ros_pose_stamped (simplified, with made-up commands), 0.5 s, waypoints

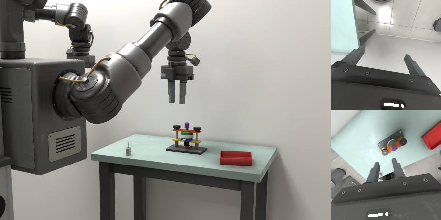R 559 -227 180, 0 0 -100, -19 -98 0, 35. L 547 191 206, 0 0 -100, 0 100 0, 110. Base. Camera -719 -887 379, 86 48 -16, 48 -87 1
right_pose: {position: {x: 0.5585, y: -0.2274, z: 0.1796}, orientation: {x: 0.995, y: -0.097, z: 0.001, w: 0.002}}
right_gripper: {position: 0.0349}
left_pose: {position: {x: 0.5474, y: 0.1913, z: 0.2062}, orientation: {x: 0.000, y: -1.000, z: 0.000, w: 0.000}}
left_gripper: {position: 0.1100}
base: {forward: 0.0000, left: 0.0000, turn_left: 0.000}

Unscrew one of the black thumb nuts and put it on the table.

right_pose: {position: {x: 0.5592, y: -0.2273, z: 0.1727}, orientation: {x: 0.806, y: -0.592, z: 0.002, w: 0.002}}
right_gripper: {position: 0.0299}
left_pose: {position: {x: 0.5476, y: 0.1912, z: 0.2061}, orientation: {x: 0.000, y: -1.000, z: 0.000, w: 0.000}}
